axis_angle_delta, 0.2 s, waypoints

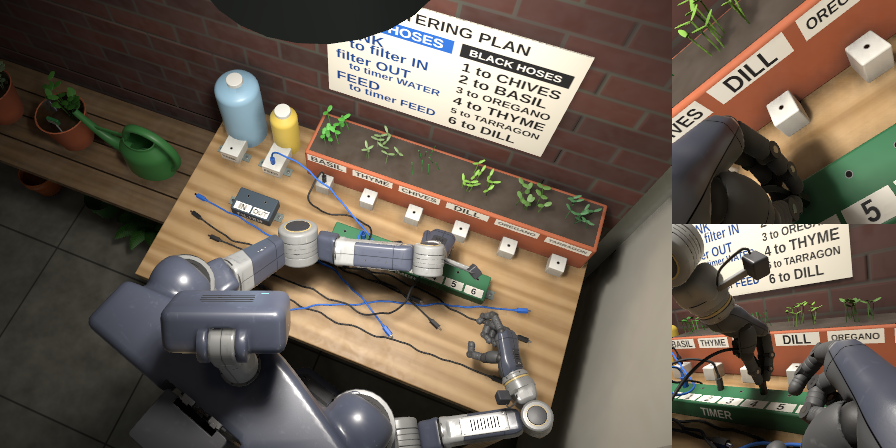R 448 -275 961, 1 85 -53, 87 25 42, 26, tips 16 19 107, 16 75 107, 6 44 74, -10 40 66, -21 39 59. L 568 -115 923, -5 -7 -100, -96 -27 7, 0, tips 16 -39 124, 24 -53 124, 6 -48 122, -10 -43 58, -22 -41 53. Base. Camera -33 -275 2372, 33 27 -91, 61 -79 -2

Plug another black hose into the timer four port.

right position: 0.0 0.0 0.0; rotation: 0.07 -0.98 -0.18 0.1; gripper: 2.6; thumb: 0.0 0.0 0.0; index: 0.0 0.0 0.0; middle: 0.0 0.0 0.0; ring: 0.0 0.0 0.0; little: 0.0 0.0 0.0
left position: 0.0 0.0 0.2; rotation: -0.17 -0.96 -0.21 0.2; thumb: 0.0 -0.4 -0.1; index: 0.0 0.2 -0.1; middle: 0.0 -0.2 0.2; ring: -0.1 0.0 -0.1; little: 0.0 0.0 0.0
base: 0.0 0.0 0.0
